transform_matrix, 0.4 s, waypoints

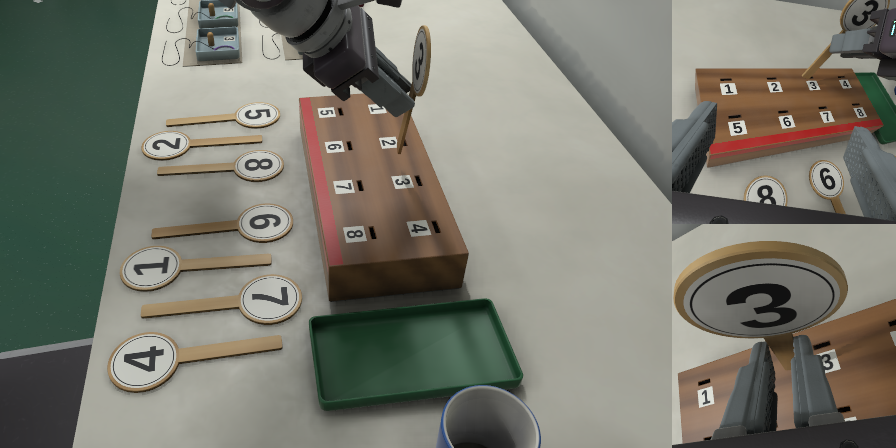R 660 -123 182, 68 7 -73, -16 -96 -24, 17. L 511 75 246, 71 -50 -50, -47 -86 19, 94. Camera 459 -717 550, 16 72 -67, 98 -21 0
right matrix: 0.715 -0.159 0.681 0.660 -0.281 -0.957 0.071 -0.123 0.640 -0.242 -0.729 0.182; gripper: 0.017
left matrix: 0.525 -0.467 0.711 0.511 -0.098 -0.863 -0.495 0.075 0.845 0.191 -0.499 0.246; gripper: 0.094

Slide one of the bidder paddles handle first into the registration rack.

right matrix: 0.701 -0.039 0.712 0.679 -0.019 -0.999 -0.036 -0.131 0.713 0.011 -0.702 0.179; gripper: 0.000
left matrix: 0.524 -0.468 0.711 0.512 -0.098 -0.863 -0.496 0.075 0.846 0.190 -0.498 0.246
